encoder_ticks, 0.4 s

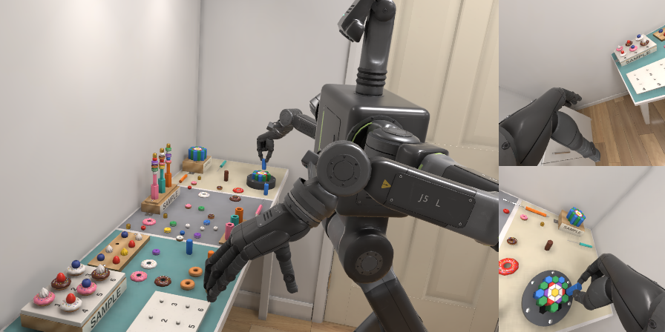R joints -42 41 69 82 58 -61 -7, 109 -770 904, 0 0 -100, 68 -73 0, 4, tips 16 32 124, 16 58 126, 6 45 63, -10 43 56, -22 42 51. L joints 94 116 -79 133 87 -67 19, 276 438 1113, 0 0 -100, -100 0 0, 96, tips 15 12 123, 21 -106 124, 4 -106 125, -13 -107 122, -28 -104 102. Torso joints 367. Base. Camera 354 1010 1503, -10 -94 -33, -99 8 7
1576,2516,2834,2978,2704,1355,1971,4,16,32,124,16,58,126,6,45,63,-10,43,56,-22,42,51,3122,3363,1145,3561,3035,1289,2269,96,15,12,123,21,-106,124,4,-106,125,-13,-107,122,-28,-104,102,367,0,0,2048

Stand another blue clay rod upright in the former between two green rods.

1586,2480,2837,2993,2702,1405,1941,0,16,41,121,17,49,123,6,45,63,-10,44,55,-21,42,51,3121,3362,1145,3561,3035,1289,2270,96,15,12,123,21,-106,124,4,-106,125,-13,-107,122,-28,-104,102,367,0,0,2048
